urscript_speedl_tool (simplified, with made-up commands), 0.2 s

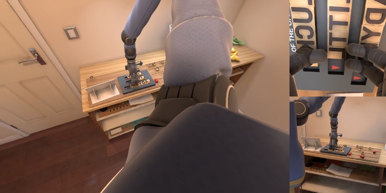R -95 669 710, 0 100 1, 36 1 -93, 32, tips 0 -30 158, 15 25 160, -15 25 160. Base. Head -59 51. Camera 710, 0 78 63, 100 0 0

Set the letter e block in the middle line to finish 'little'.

speedl(in_tool([0.015, -0.019, -0.071, 0.01, 0.01, -0.27]), a=5)
rq_move(189)
set_thumb([0.000, 0.000, 0.000])
set_index([0.000, 0.011, 0.000])
set_middle([0.000, 0.008, 0.000])
set_base([0.000, 0.000, 0.00])
set_head([0.00, 0.00])
